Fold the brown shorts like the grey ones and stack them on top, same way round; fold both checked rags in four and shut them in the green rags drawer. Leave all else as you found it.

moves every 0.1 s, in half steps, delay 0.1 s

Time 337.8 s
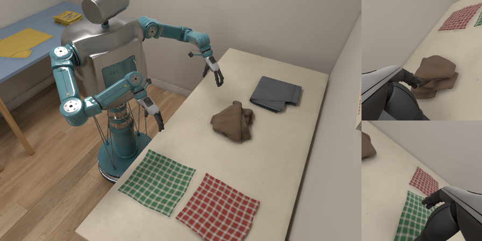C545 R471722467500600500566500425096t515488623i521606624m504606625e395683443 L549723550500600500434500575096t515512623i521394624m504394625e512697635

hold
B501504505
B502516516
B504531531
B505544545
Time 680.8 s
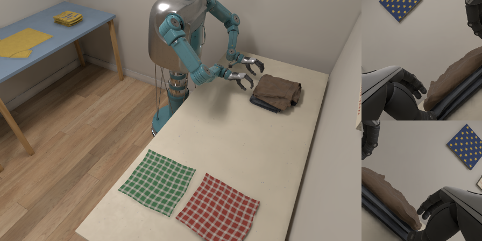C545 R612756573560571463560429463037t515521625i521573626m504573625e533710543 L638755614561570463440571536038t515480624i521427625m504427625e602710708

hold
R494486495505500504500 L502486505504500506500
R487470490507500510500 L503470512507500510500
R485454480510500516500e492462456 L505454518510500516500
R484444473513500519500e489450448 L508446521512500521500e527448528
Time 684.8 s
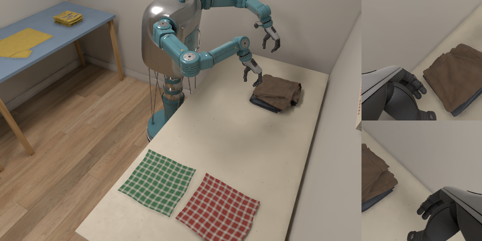C545 R595711524492600504584509447037t515521625i521573626m504573625e510669500 L642711609492600504416491553038t515480624i521427625m504427625e605666689

B491452497
B490448497
B489444496
B489440496
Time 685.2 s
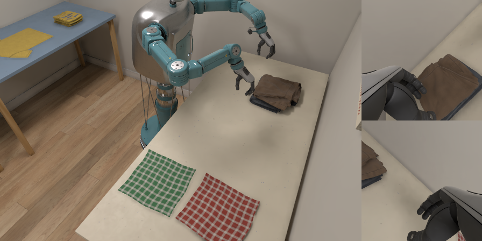C545 R582711507492600504584509446037t515521625i521573626m504573625e499669486 L630711593492600504416491554038t515480624i521427625m504427625e595666674

B489438496
B488436496
B487434495
B487432495
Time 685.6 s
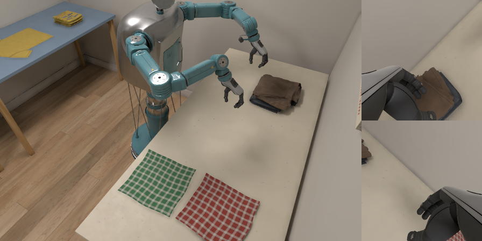C545 R561711481492600505583509445037t515521625i521573626m504573625e474669458 L610711565492600505417491555038t515480624i521427625m504427625e574666644

B487430495
B487429495
B486429496
B486430496
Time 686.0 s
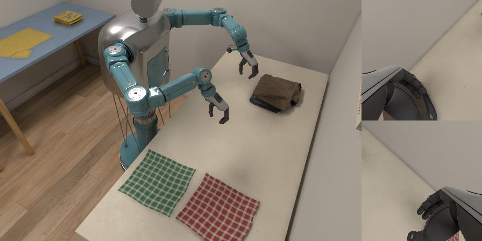C545 R542711457493600505582509444037t515521625i521573626m504573625e458669439 L592711541492600505418491556038t515480624i521427625m504427625e560666624

B487430495
B487431495
B487432495
B487433496
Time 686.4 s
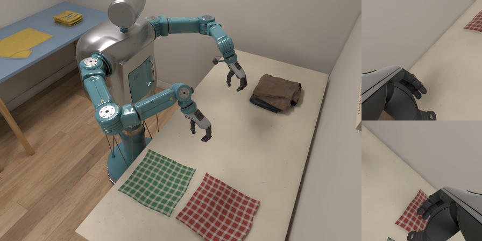C545 R519711431493600505582509443037t515521625i521573626m504573625e435669414 L571711514493600505419491557038t515480624i521427625m504427625e540666598

B488435496
B488438496
B489441496
B490444496
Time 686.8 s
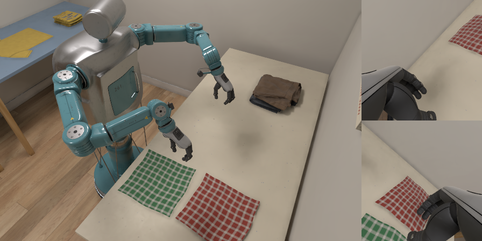C545 R496711404493600505581509442037t515521625i521573626m504573625e410669386 L549711486493600505419491559038t515480624i521427625m504427625e517666568

B490447496
B490450497
B491455497
B493459497
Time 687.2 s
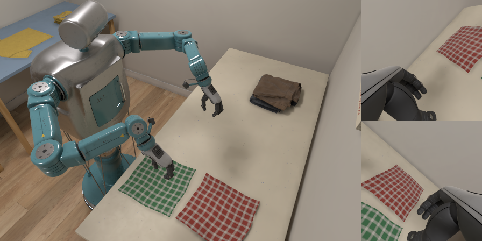C545 R481711387493600505580509441037t515521625i521573626m504573625e397669372 L535711469493600505420491559038t515480624i521427625m504427625e506666554

B494464497
R502500501 B494468498
B495473498
B496478499
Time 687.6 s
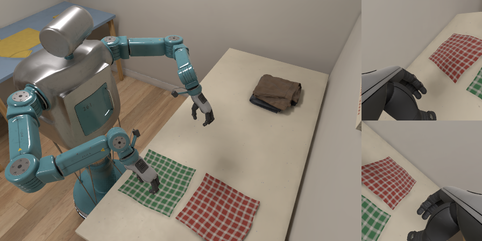C545 R468711373493600505580509440037t515521625i521573626m504573625e382669357 L522711454493600505421491560038t515480624i521427625m504427625e493666537

B497484499
B498489499
B499494500
hold
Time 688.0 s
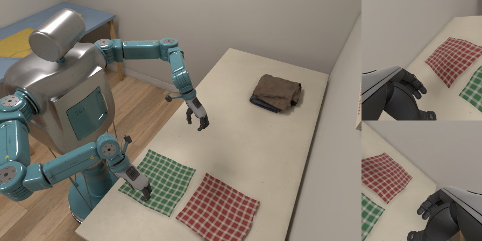C545 R463711368493600505579509440037t515521625i521573626m504573625e379669354 L518711449493600505421491560038t515480624i521427625m504427625e490666533

hold
hold
hold
hold
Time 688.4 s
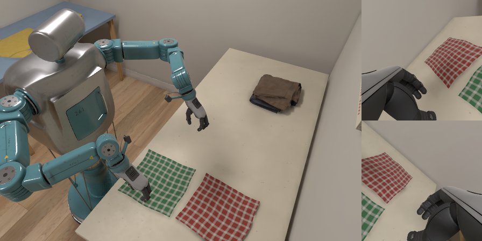C545 R463711368493600505579509440037t515521625i521573626m504573625e379669353 L518711449493600505421491560038t515480624i521427625m504427625e490666533

R499512506t500497500i500503500m500503500 L492512498t500503500i500497500m500497500
R500528515499498497500 L482528496498498499500
R497546525499496497500t500497500 L471546491499496497500
R496556529497496497500 L463554490497494497500
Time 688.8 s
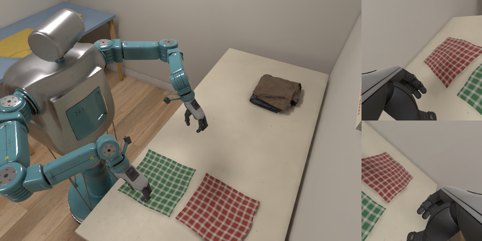C545 R463714370494600505580508441042t515519625i521576626m504576625e378672354 L516715448493600504420492559043t515482624i521424626m504424625e489669533

R494562532497494497500 L459560488497496497500
R496562533497494497500 L459562490497496497500
R496562533499496497500 L457562489497496497500
R496562533499496497500 L458562487497494497500e496530485
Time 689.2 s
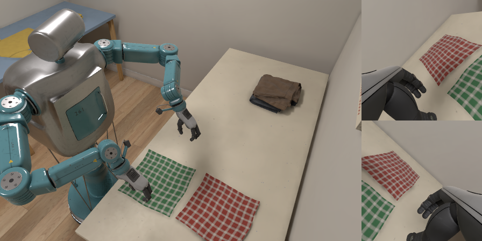C545 R462726376496600502582505443043t515518625i521576626m504576625e378677354 L508726446496600503418495557044t515482624i521424626m504424625e489674532

R496562533497494497500 L459562488500494496500e495530482
R496562533498494495500 L461562489499496497500e493534481
R496562531498496495500 L460562490497496497500e492538483
R496564529497496497500e506530511 L462564491497496497500e491538482
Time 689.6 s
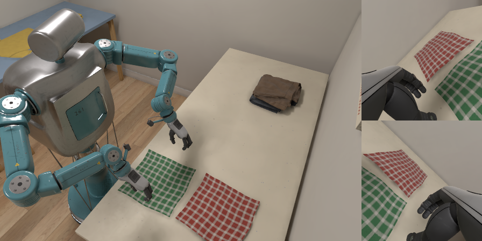C545 R461741383499600501585502447043t515518625i521576626m504576625e379686357 L499741443498600501416498554044t515482624i521424626m504424625e487683528

R496564529497494497500e505528513 L465564490497494497500
R496562527 L467564491497496497500
R498566523499496497500 L470564493499496497500
R499564522 L475564493
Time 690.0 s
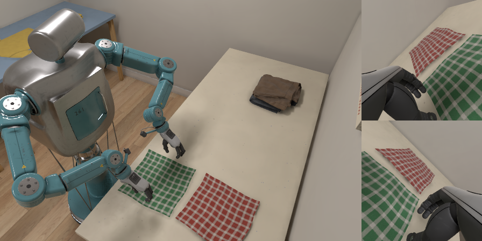C545 R461754389501600499586499449043t515518625i521576626m504576625e380693360 L491754441501600499414501551044t515482624i521424626m504424625e484692524

R498556510 L486554496
R498540504 L496540500
R500522500 L500522500
hold
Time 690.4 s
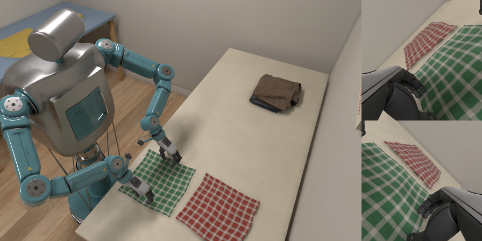C545 R460765391501600499587498450043t515518625i521576626m504576625e380698363 L489765440501600499413501550044t515482624i521424626m504424625e482697522

L500502500
hold
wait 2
R500498500 L502498501
R501498503
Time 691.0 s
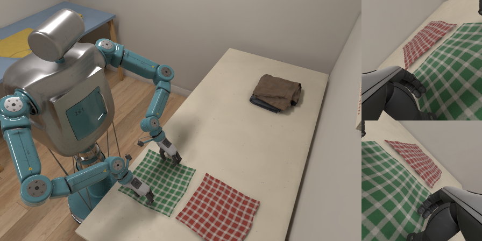C545 R461765391502600499587498450043t515518625i521576626m504576625e380698363 L489765440501600499413501550044t515482624i521424626m504424625e482697522

hold
hold
hold
R500504500 L500504500
R500510500 L500510500
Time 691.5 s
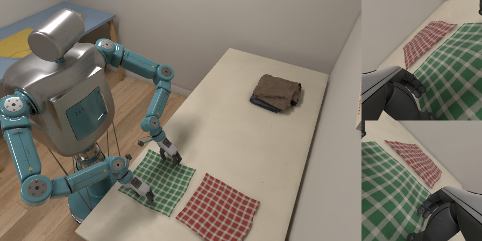C545 R461765392502600499587498450043t515518625i521576626m504576625e380698363 L489765440501600499413501550044t515482624i521424626m504424625e482697522

R500512500 L499512502
R500512500 L500510500
L500506500
hold
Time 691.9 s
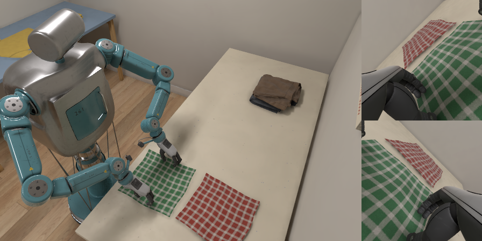C545 R461767392502600499587498450043t515518625i521576626m504576625e380699363 L489767440501600499413501550044t515482624i521424626m504424625e482698522

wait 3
Rt500506500i500494500m500495500 Lt500495500i500505500m500505500
hold
Ri500494500m500495500 Lt500495500i500505500m500505500
Rt500505500i500494500m500494500 Lt500496500i500506500m500505500
